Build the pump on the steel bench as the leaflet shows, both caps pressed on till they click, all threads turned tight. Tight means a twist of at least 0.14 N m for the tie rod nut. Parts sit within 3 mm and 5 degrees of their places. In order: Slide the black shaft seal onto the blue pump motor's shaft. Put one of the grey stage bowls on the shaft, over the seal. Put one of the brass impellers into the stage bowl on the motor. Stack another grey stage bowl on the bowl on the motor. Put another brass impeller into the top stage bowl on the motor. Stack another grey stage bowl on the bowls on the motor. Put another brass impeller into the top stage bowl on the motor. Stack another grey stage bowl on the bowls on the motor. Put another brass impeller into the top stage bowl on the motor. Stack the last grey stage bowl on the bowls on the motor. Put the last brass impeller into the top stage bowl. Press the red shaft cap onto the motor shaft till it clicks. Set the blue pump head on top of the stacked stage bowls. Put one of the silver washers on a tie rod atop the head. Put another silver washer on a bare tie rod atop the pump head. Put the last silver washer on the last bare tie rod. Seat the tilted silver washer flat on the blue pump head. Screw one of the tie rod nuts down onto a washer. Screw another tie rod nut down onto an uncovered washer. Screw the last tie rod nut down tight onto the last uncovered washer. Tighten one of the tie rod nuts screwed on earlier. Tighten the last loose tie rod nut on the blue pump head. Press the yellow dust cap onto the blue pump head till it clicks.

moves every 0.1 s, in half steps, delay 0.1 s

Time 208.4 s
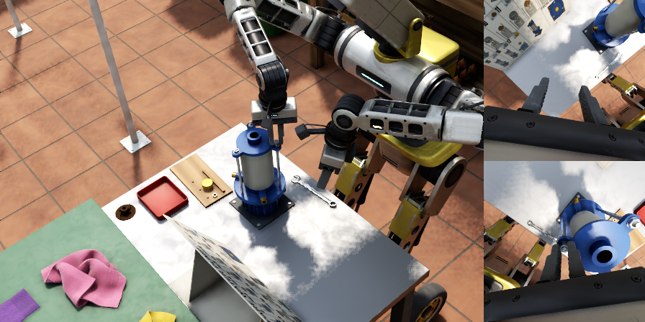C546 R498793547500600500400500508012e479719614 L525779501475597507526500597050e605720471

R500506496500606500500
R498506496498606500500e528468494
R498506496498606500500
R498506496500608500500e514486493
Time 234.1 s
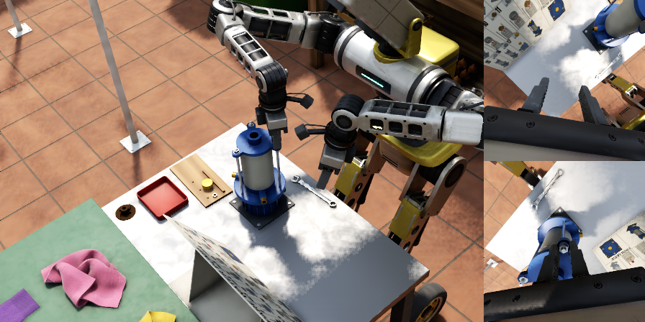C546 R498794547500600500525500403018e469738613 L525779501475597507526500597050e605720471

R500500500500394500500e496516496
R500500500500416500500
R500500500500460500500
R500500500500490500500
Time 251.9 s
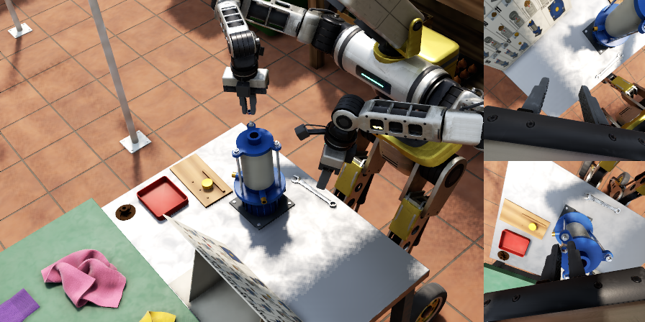C546 R482783568499600500598501480012e471739639 L525779501475597507526500597050e605720471

hold
R500502500
R500514500
R500526500
R500532500
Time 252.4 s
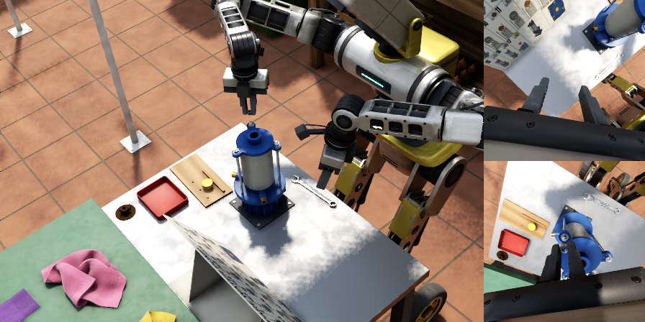C546 R482784568500600500598500480012e471740639 L525779501475597507526500597050e605720471

R500532500
R500526500
R500518500
R500514500
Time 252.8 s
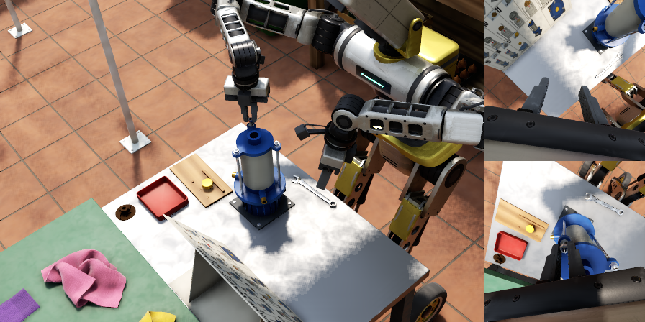C546 R482791568500600500598500480012e470743639 L525779501475597507526500597050e605720471

R500512500
hold
R500508500
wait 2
R500508500500544498500
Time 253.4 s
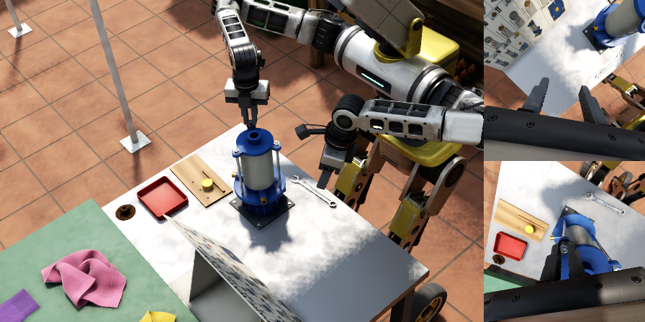C546 R482793568499600500598501480012e470743639 L525779501475597507526500597050e605720471

R500508500500590498500e502494500
R500508500500606500500e504488500
R500508500500608500500e504488500
R500508500500608498500e502494500
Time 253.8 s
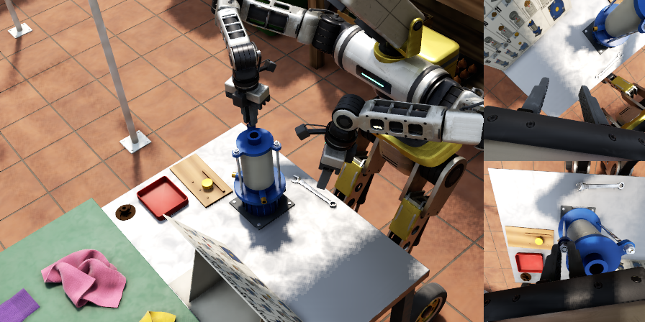C546 R482793568499600500575500434012e470742639 L525779501475597507526500597050e605720471

R500508500500608498500e502494500
R500508500500608500500e504490500
R500508500500608500500e504490500
R500508500500608500500e502492500
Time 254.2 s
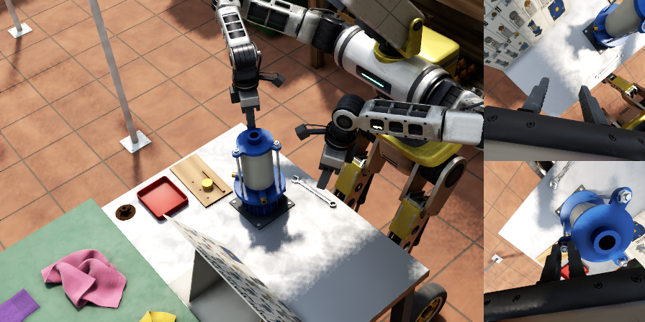C546 R482793568499600500504500400012e471740639 L525780501475597507526500597050e605720471

R500508500500608498500e502492500
R500508500500608498500e504490502
R500508500500608500500
R500508500500608500500
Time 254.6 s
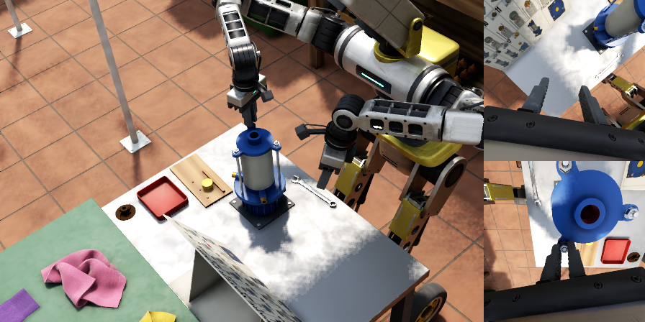C546 R482793568500600500431500427012e472737639 L525780501475597507526500597050e605720471

R500508500500608500500
R500508500500608500500e506486500
R500508500500608500500e506484500
R500508500500608500500e504488500
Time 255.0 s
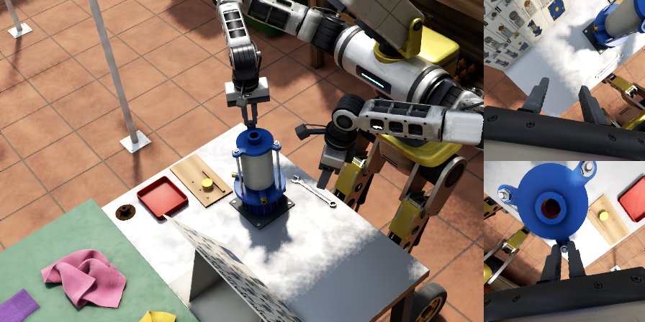C546 R481793568500600500400500499012e473735640 L525779501475597507526500597050e605720471

R500508500500608500500e504488500
R500508500500608500500e506488498
R500508500500608500500e506488498
R500508500500608498500e506486498
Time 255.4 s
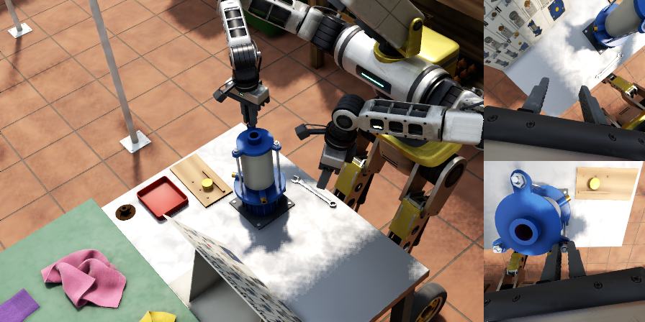C546 R481793568499600500430500571012e474732640 L525780501475597507526500597050e605720471

R500508500500608498500
R500508500500608500500
R500508500500608500500
R500508500500608500500
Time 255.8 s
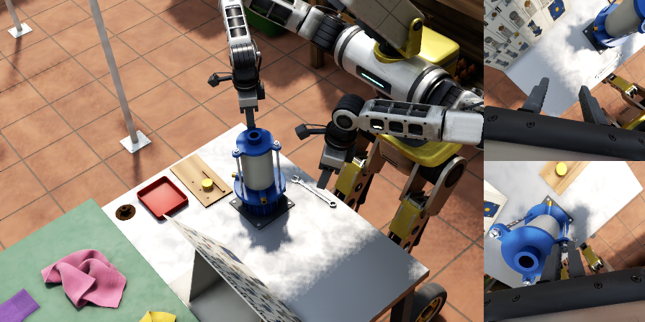C546 R481793568500600500503500600012e476729639 L525779501475597507526500597050e605720471

R500508500500608498500
R500508500500608498500e502496498
R500508500500600500500
R500508500500564500500
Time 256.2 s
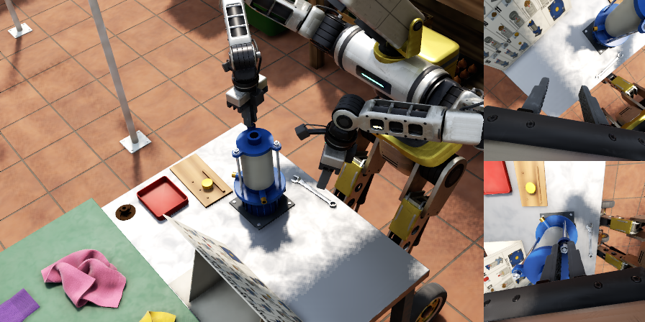C546 R481793568500600500574500567012e477727639 L525779501475597507526500597050e605720471

hold
hold
hold
R500508500500502498510
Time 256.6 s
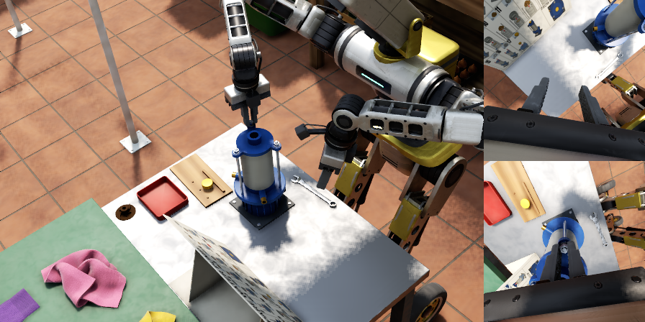C546 R481793568499600500590501544012e477726639 L525779501475597507526500597050e605720471

R500508500500502498506
R500506500500500500500
hold
hold
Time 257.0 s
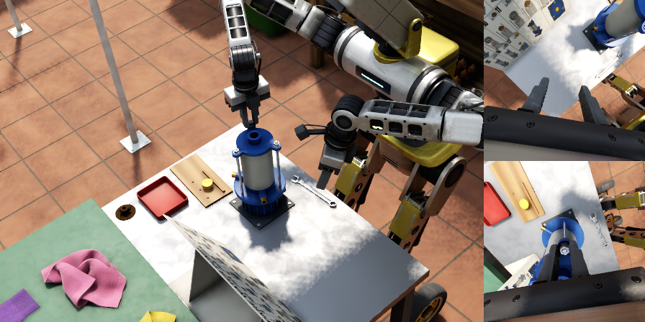C546 R481794568500600500590500544018e477727639 L525779501475597507526500597050e605720471

R500494500
R500494500500476500500
R500496500500434500500
R500500500500404500500
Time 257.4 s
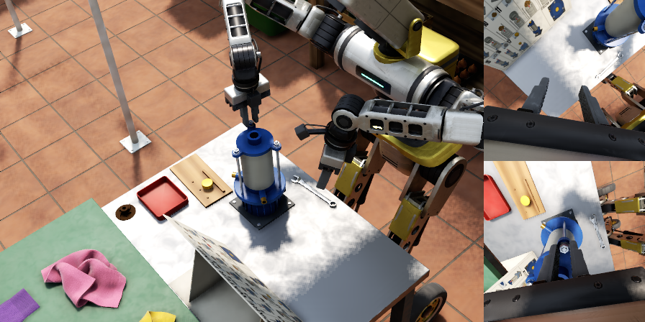C546 R482793568500600500583500556018e477727639 L525779501475597507526500597050e605720471

R500502500500394500500e492514500
R500502500502392500500
R500500500500392500500
R500500500500394500500
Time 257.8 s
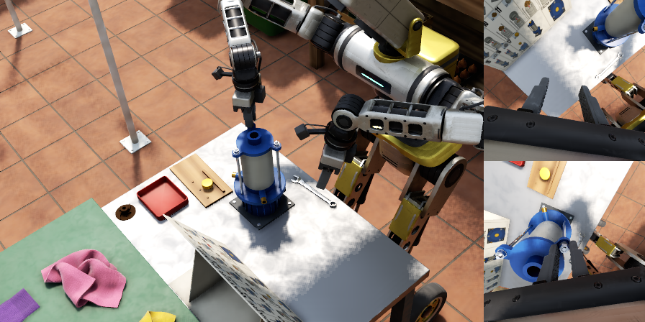C546 R482793568500600500518500598018e475730639 L525779501475597507526500597050e605720471

R500500500500394500500e496510500
R500500500500392500500
R500500500500392500500
R500500500500394500500
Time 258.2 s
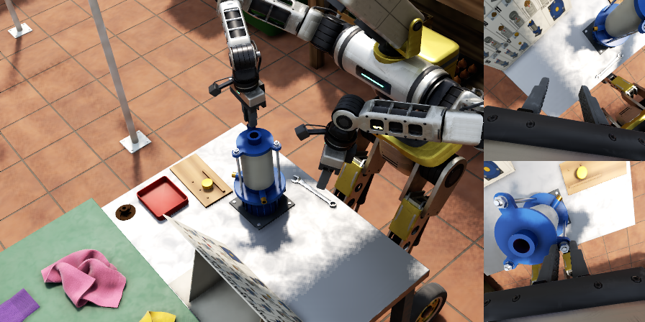C546 R482793568500600500442500581018e474733640 L525779501475597507526500597050e605720471

R500500500500394500500e496510500
R500500500500392500500
R500500500500392500500
R500500500500394500500e496510500
